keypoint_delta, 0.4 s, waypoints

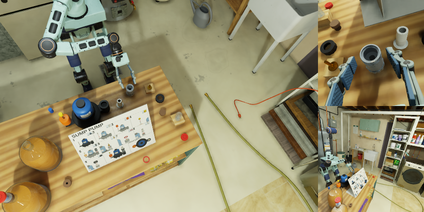R -91 1288 723, 33 65 -69, -90 0 -43, 68. Base. Camera 1388, 7 91 41, 100 -8 0

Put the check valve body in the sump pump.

R508534485499501499499500499 B500500500
